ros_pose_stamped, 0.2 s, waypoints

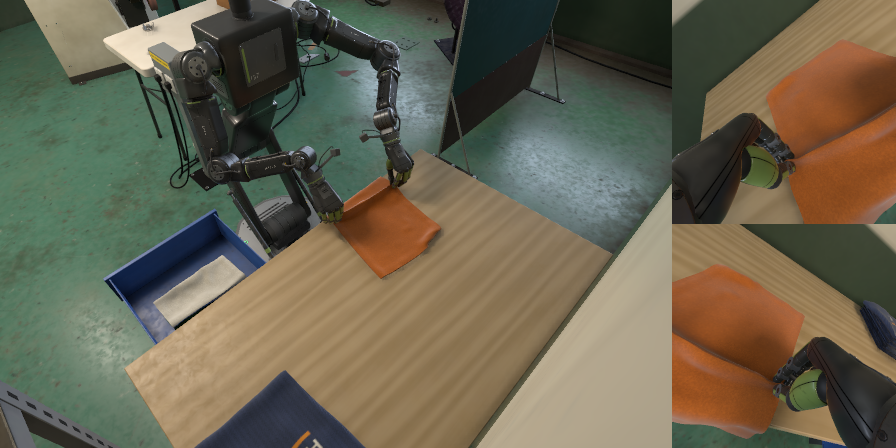R 526 -96 843, 4 11 -99, 99 -15 2, 0, tips 15 38 124, 22 52 126, 4 51 124, -13 47 121, -28 49 109. L 560 146 845, 1 -12 -99, -99 14 -2, 0, tips 15 -37 124, 20 -51 126, 5 -49 125, -13 -47 122, -28 -48 110. Base. Camera 1214 -682 1849, -50 42 -76, 68 73 -5
right_pose: {position: {x: 0.5260, y: -0.0961, z: 0.8434}, orientation: {x: -0.758, y: -0.649, z: -0.050, w: 0.030}}
right_gripper: {position: 0.0000}
right_thumb: {thumb_x: 0.0155, thumb_y: 0.0381, thumb_z: 0.1245}
right_index: {index_x: 0.0216, index_y: 0.0517, index_z: 0.1261}
right_middle: {middle_x: 0.0035, middle_y: 0.0506, middle_z: 0.1243}
right_ring: {ring_x: -0.0127, ring_y: 0.0470, ring_z: 0.1211}
right_little: {little_x: -0.0276, little_y: 0.0487, little_z: 0.1093}
left_pose: {position: {x: 0.5598, y: 0.1464, z: 0.8452}, orientation: {x: 0.653, y: -0.755, z: 0.047, w: 0.037}}
left_gripper: {position: 0.0000}
left_thumb: {thumb_x: 0.0153, thumb_y: -0.0367, thumb_z: 0.1244}
left_index: {index_x: 0.0203, index_y: -0.0511, index_z: 0.1257}
left_middle: {middle_x: 0.0045, middle_y: -0.0486, middle_z: 0.1246}
left_ring: {ring_x: -0.0127, ring_y: -0.0468, ring_z: 0.1219}
left_little: {little_x: -0.0281, little_y: -0.0484, little_z: 0.1096}
base: {forward: 0.0000, left: 0.0000, turn_left: 0.000}

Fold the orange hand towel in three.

right_pose: {position: {x: 0.5270, y: -0.0965, z: 0.8664}, orientation: {x: -0.758, y: -0.650, z: -0.050, w: 0.033}}
right_thumb: {thumb_x: 0.0192, thumb_y: 0.0717, thumb_z: 0.1077}
right_index: {index_x: 0.0188, index_y: 0.0305, index_z: 0.1160}
right_middle: {middle_x: 0.0048, middle_y: 0.0436, middle_z: 0.1208}
right_ring: {ring_x: -0.0127, ring_y: 0.0479, ring_z: 0.1211}
right_little: {little_x: -0.0275, little_y: 0.0495, little_z: 0.1093}
left_pose: {position: {x: 0.5590, y: 0.1460, z: 0.8680}, orientation: {x: 0.651, y: -0.757, z: 0.043, w: 0.037}}
left_gripper: {position: 0.0003}
left_thumb: {thumb_x: 0.0193, thumb_y: -0.0713, thumb_z: 0.1074}
left_index: {index_x: 0.0192, index_y: -0.0302, index_z: 0.1156}
left_middle: {middle_x: 0.0053, middle_y: -0.0409, middle_z: 0.1201}
left_ring: {ring_x: -0.0126, ring_y: -0.0471, ring_z: 0.1219}
left_little: {little_x: -0.0280, little_y: -0.0493, little_z: 0.1096}
base: {forward: -0.0008, left: 0.0002, turn_left: 0.000}
